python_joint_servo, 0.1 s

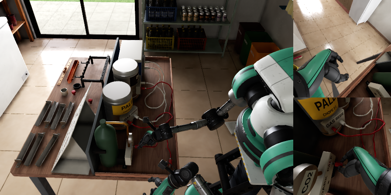R joints 24 4 -32 96 -15 -98 141, 538 -96 89, 63 29 -72, -8 -90 -43, 3, tips 15 35 124, 15 62 125, 7 45 63, -10 43 56, -22 42 51. L joints 23 41 -34 125 16 -90 136, 487 163 163, 53 -51 -68, -33 -86 38, 28, tips 15 -17 125, 15 -76 126, 7 -44 74, -10 -40 66, -21 -39 60. Torso joints 358. Base. Camera 477 601 1080, 3 -73 -68, -100 -4 0
right.servo_j([0.410, 0.071, -0.552, 1.679, -0.270, -1.712, 2.462])
right.gripper.move(0.003)
right.move_thumb(0.015, 0.035, 0.124)
right.move_index(0.015, 0.062, 0.125)
right.move_middle(0.007, 0.045, 0.063)
right.move_ring(-0.010, 0.043, 0.056)
right.move_little(-0.022, 0.042, 0.051)
left.servo_j([0.393, 0.719, -0.596, 2.187, 0.271, -1.570, 2.370])
left.gripper.move(0.028)
left.move_thumb(0.015, -0.017, 0.125)
left.move_index(0.015, -0.076, 0.126)
left.move_middle(0.007, -0.044, 0.074)
left.move_ring(-0.010, -0.040, 0.066)
left.move_little(-0.021, -0.039, 0.060)
torso.move(0.358)
base.move(0.000, 0.000, 0.000)

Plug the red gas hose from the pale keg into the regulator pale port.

right.servo_j([0.423, 0.064, -0.546, 1.666, -0.262, -1.726, 2.451])
right.gripper.move(0.000)
right.move_thumb(0.020, 0.063, 0.112)
right.move_index(0.021, 0.034, 0.112)
right.move_ring(-0.011, 0.042, 0.056)
left.servo_j([0.394, 0.718, -0.597, 2.186, 0.271, -1.570, 2.369])
